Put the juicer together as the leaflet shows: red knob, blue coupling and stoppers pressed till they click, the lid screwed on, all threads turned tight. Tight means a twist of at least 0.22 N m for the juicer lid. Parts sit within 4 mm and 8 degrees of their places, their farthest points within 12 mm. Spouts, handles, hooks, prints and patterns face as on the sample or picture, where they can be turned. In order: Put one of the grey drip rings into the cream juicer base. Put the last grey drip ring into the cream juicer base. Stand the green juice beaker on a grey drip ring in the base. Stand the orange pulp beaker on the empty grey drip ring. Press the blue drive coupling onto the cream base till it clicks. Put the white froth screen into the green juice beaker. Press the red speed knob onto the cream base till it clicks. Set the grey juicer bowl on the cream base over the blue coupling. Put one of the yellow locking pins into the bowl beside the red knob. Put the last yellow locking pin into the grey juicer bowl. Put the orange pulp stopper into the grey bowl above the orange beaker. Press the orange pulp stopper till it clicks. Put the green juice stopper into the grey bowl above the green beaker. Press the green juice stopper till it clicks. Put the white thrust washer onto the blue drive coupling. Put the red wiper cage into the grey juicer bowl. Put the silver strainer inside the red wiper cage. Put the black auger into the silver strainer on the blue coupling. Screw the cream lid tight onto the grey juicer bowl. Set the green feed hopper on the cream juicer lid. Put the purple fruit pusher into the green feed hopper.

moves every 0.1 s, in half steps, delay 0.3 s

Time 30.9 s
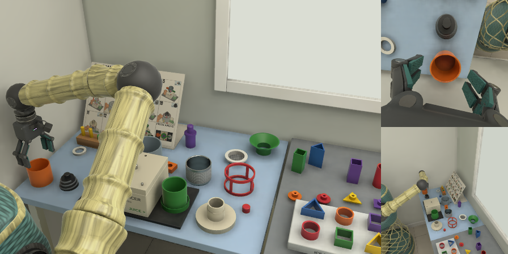C532 R361703535500600500450500413096e463611483

R504500499
R502500500
hold
hold
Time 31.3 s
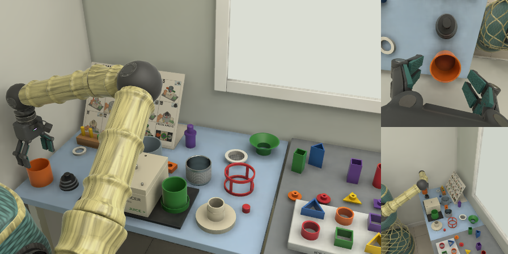C532 R361703535500600500450500413096e463611483

R498510499
R495522497
R493538498
R494546500e495526512
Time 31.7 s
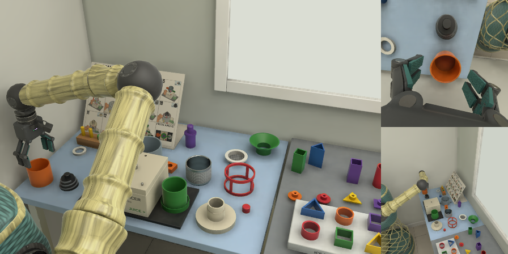C532 R361704535500600500450500413096e464611483

R498540499
R500530500
R500514500
hold
